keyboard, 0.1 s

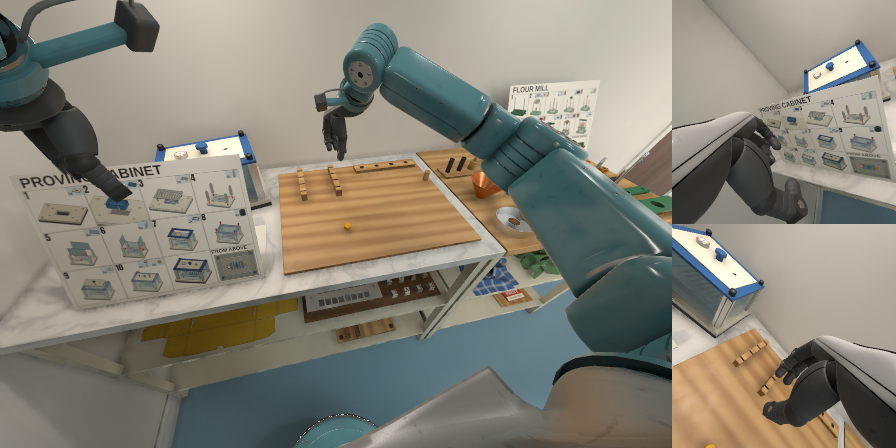R 1 265 512, 0 100 0, -37 0 93, 36, tips 15 21 125, 24 72 126, 6 72 126. L -269 161 216, 0 100 0, 84 0 -54, 30, tips 16 -16 107, 16 -78 107, 6 -44 74. Base. Head -22 46. Camera 506, 0 72 70, 100 0 0

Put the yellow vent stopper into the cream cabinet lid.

R> d1 f5 s1
